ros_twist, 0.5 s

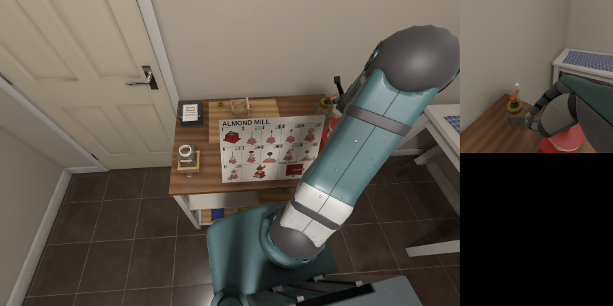R 523 -388 1108, 65 10 -75, 5 -100 -8, 0, tips 16 38 122, 17 56 123, 6 44 73. Base. Head -12 58. Camera 7 159 1702, 51 -10 -85, -20 -98 0

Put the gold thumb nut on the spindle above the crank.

twist: {linear: {x: -0.010, y: 0.024, z: -0.005}, angular: {x: -0.25, y: 0.41, z: 0.45}}
gripper: {position: 0.001}
thumb: {thumb_x: -0.002, thumb_y: -0.003, thumb_z: 0.000}
index: {index_x: -0.001, index_y: 0.002, index_z: 0.003}
middle: {middle_x: 0.002, middle_y: 0.000, middle_z: 0.001}
cmd_vel: {linear: {x: 0.000, y: 0.000}, angular: {z: 0.000}}
head: {pan: 0.00, tilt: 0.00}
